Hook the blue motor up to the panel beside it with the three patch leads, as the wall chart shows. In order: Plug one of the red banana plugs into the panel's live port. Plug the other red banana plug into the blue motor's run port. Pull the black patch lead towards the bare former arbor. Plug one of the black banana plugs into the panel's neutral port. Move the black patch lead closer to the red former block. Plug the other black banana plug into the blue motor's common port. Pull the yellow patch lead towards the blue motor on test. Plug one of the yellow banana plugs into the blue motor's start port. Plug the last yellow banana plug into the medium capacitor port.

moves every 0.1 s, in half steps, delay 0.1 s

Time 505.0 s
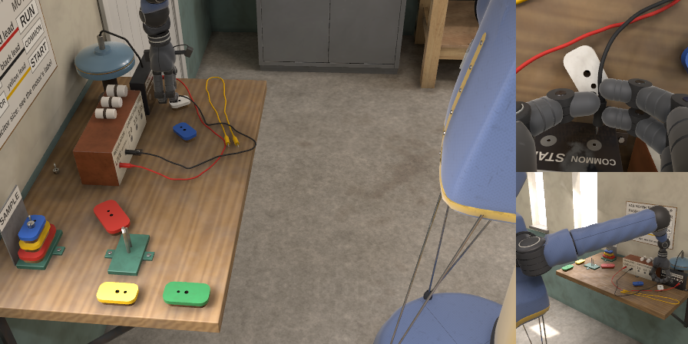C539 R428749642503600500496500400000t500486658i515507661m485511660e526622666

R501496499500500500500t500512493i500489494m500490495
hold
R502498496m500489494
hold
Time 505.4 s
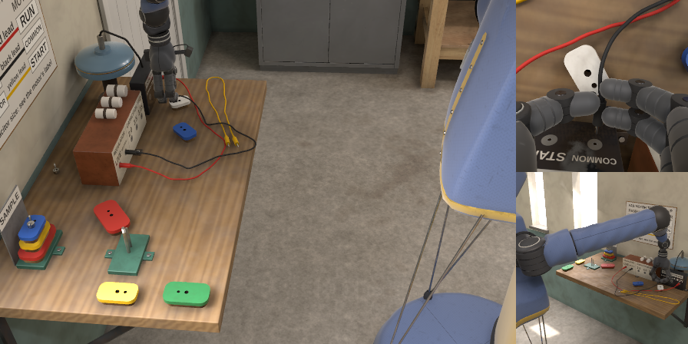C539 R428749642503600499496500400000t500486659i515507661m485511660e526622666

hold
hold
R490496501501502499500
R480496502
R480498499501502499500
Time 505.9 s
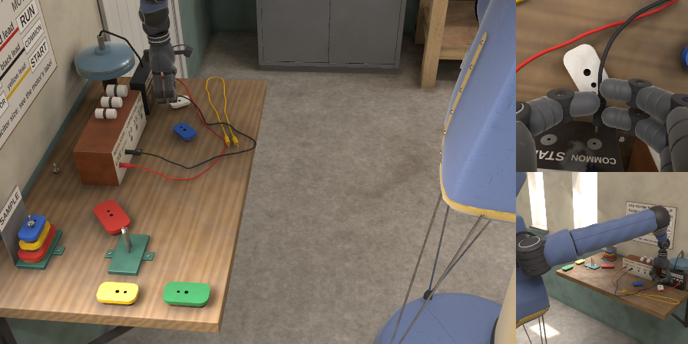C539 R427749642503600500495500400000t500486659i515507661m485511660e525622665

R487500498501500499500
R493502498
R494502500
R496502498
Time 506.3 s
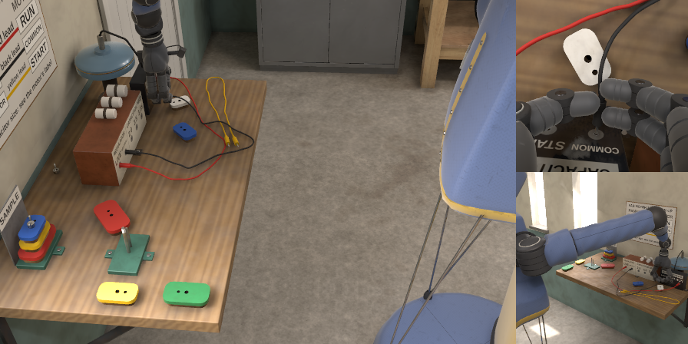C539 R423750642504600500495500400000t500486659i515507661m485511660e522624661

R496500498
R494498500
R493498498t500514491i500487491m500488493
Rt500516490i500486491m500487493
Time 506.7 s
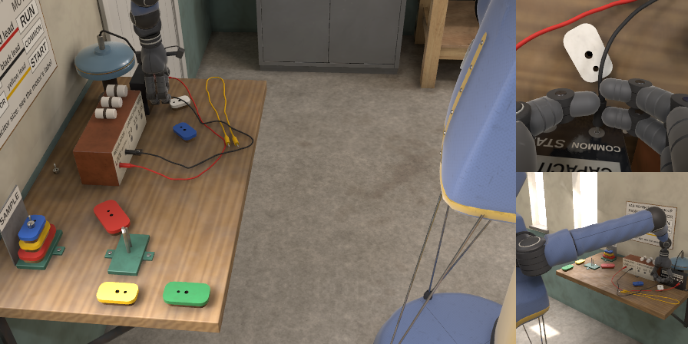C539 R422750642504600500495500400000t500486659i515507661m485511660e521624660

Rt500517489i500484490m500485492
hold
hold
R496496498
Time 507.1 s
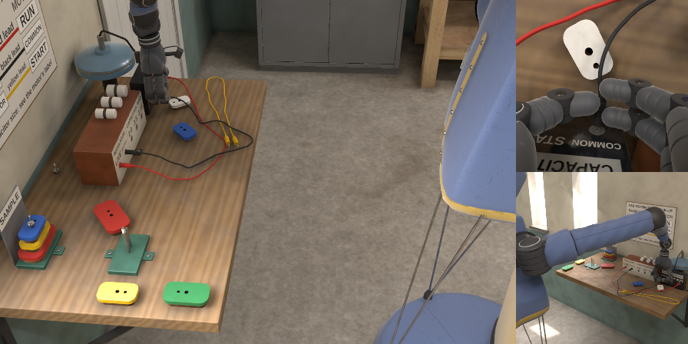C539 R421750642504600500495500400000t500486659i515507661m485511660e521625659

R493494498500500497500
R489494500
R484496501
R483496499
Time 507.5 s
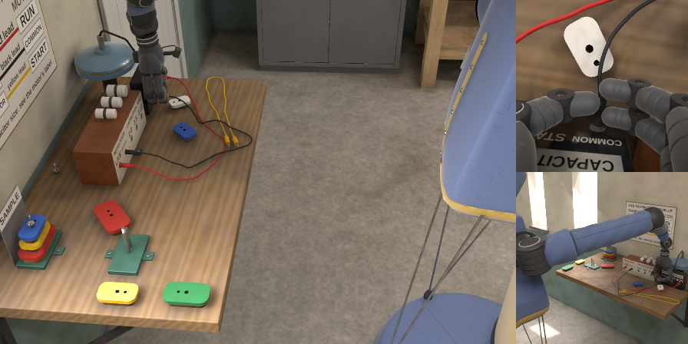C539 R420750642505600500495500400000t500486659i515507661m485511660e519625657

R486498500
R489496500500500500500
hold
hold
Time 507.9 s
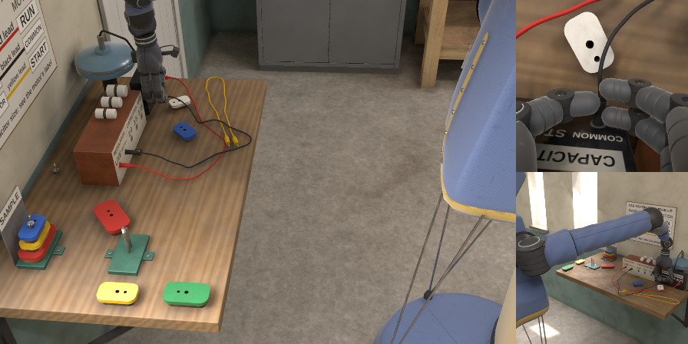C539 R419750643506600500495500400000t500486659i515507661m485511660e518626656

R499496499
R506496497
R506496497
R506496497
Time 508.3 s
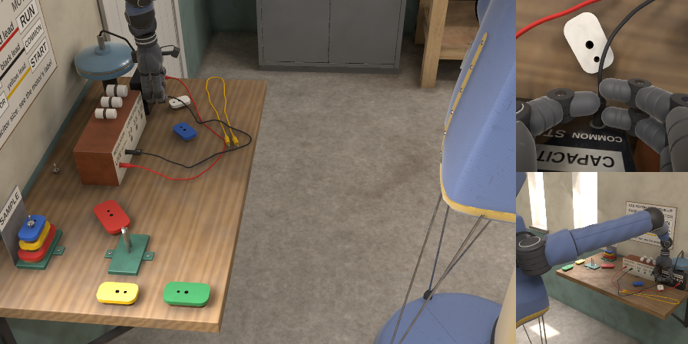C539 R420750642505600500495500400000t500486659i515507661m485511660e519626657

R504496496
hold
Rt500518489
Rt500512492i500491493m500491494
Rt500502498i500503497m500500498
Rt500494500i500511498m500507499
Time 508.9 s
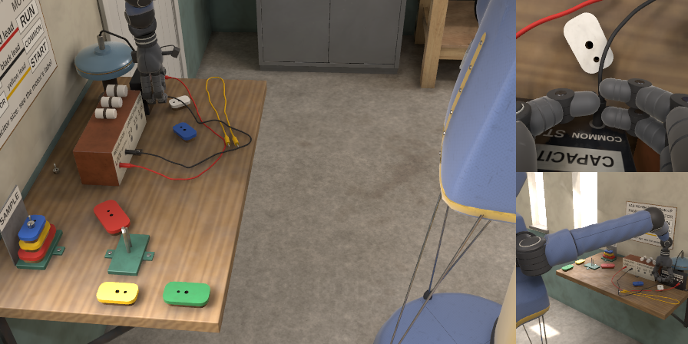C539 R420750642505600500495500400000t500486659i515507661m485511660e519625657

Rt500493501i500512499m500508500
Rt500493501i500510500m500508501
Rt500497500i500505501m500504501
Ri500501500m500501500
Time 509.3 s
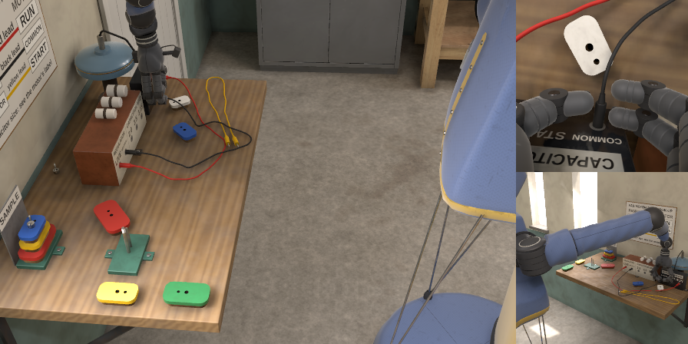C539 R420750642505600500495500400017t500479659i515519660m485519660e519625657

R503494497500498500500
R511480498500488500500
R520464498499474501500
R528460498499450501500e519474520
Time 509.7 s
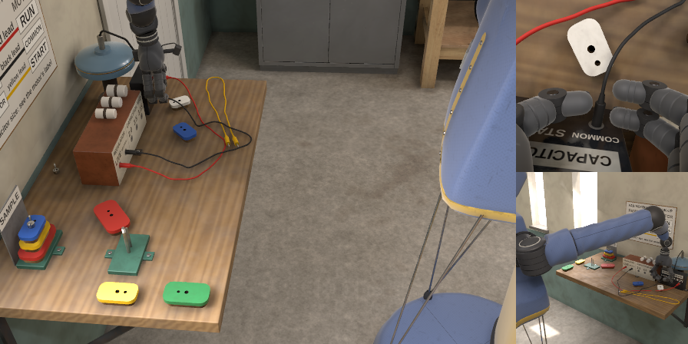C539 R421748642505600500502500400018t500479659i515519660m485519660e520624658

R535464500500428503500e522472523
R540476499499420501500e526472525
R542482501499418501500e529486534
R545488502499418501500
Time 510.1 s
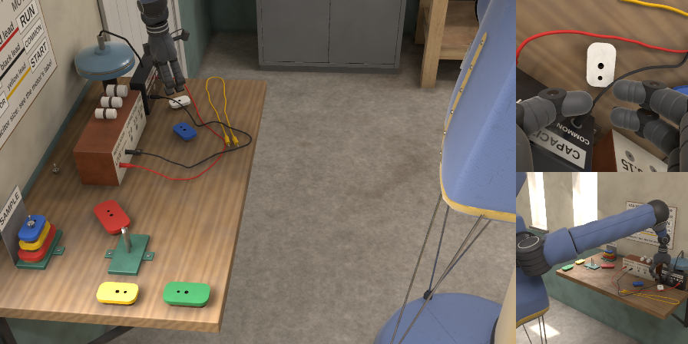C539 R429742643503600502553500415018t500479659i515519660m485519660e526615664

R549490503497418500500e534492539
R551492502497418500500e535496541
R554496502497418500500e537508545
R551496502497418500500e534504539
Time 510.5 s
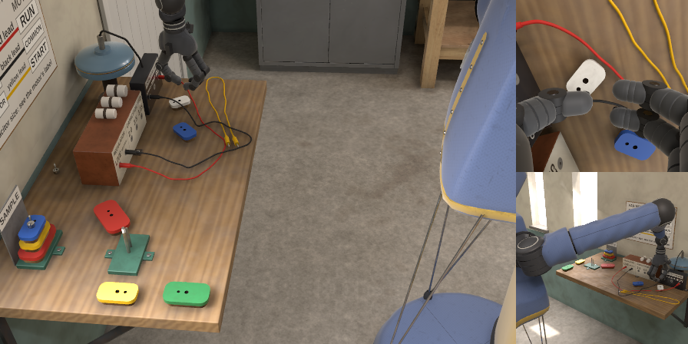C539 R438740644501600502590500456018t500479659i515519660m485519660e535612674

R552498503497420500500e533494532
R554496502497422500500e536506538
R555500500497428500500e536510538
R548504504497454500500e530504529
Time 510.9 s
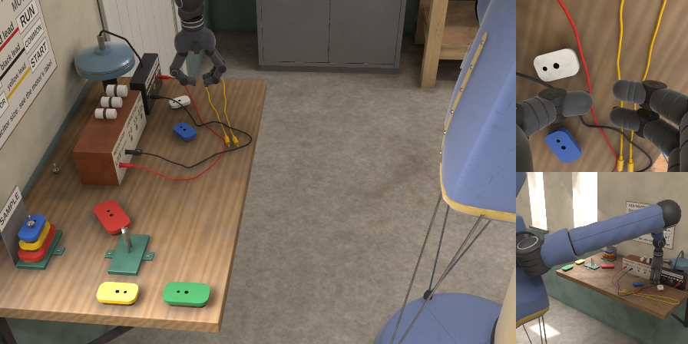C539 R451740645499600501597501523018t500479659i515519660m485519660e544611683

R538504503e518508519
R521502499
hold
hold
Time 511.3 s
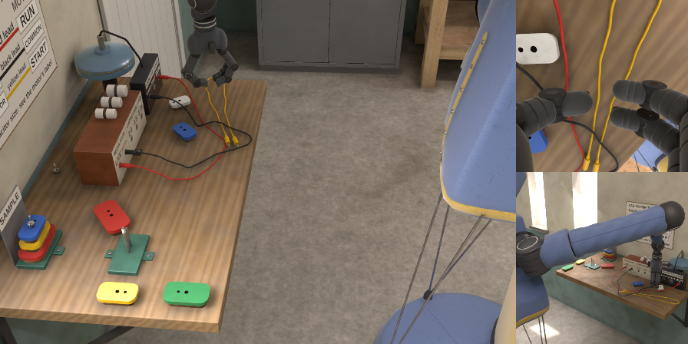C539 R458742645499600500593501536018t500479659i515519660m485519660e549611688

hold
hold
hold
R497524497t500498500i500502500m500502500
R496552496
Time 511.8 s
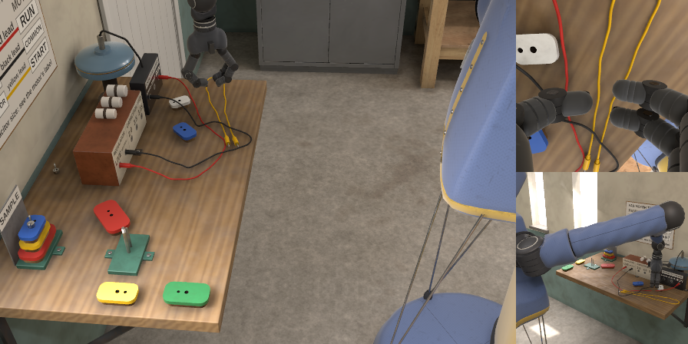C539 R458742645499600500593501536018t500479659i515519660m485519660e549611688

R496562496e481564504
R499554499500500500500e488566508
R501544499
R503532497
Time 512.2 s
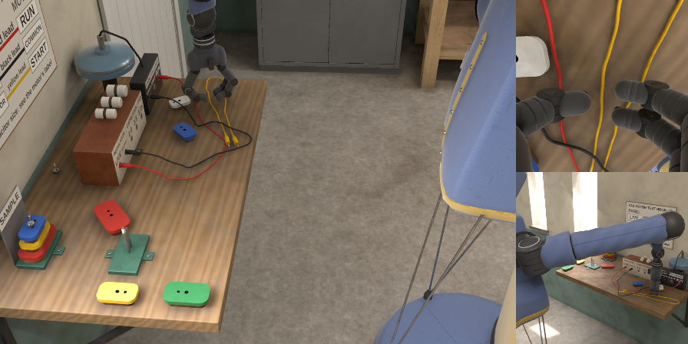C539 R457756645500600500593500536022t500477659i515521660m485521660e546622689

R502522496
R502516496
R500506497
R501500499
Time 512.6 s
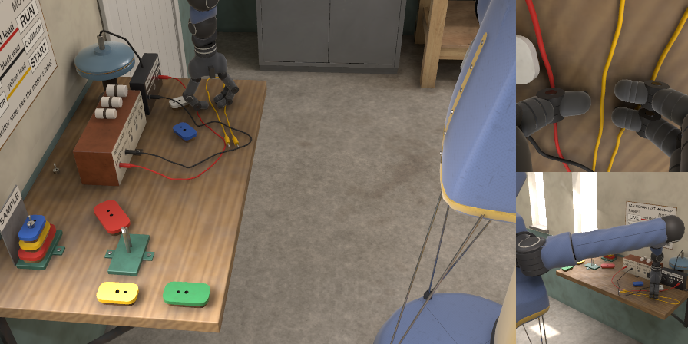C539 R457761645500600500593500536021t500478658i515521660m485521660e545626689

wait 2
Rt500505500i500495500m500495500
hold
Rt500505500
Rt500503500i500496500m500495500
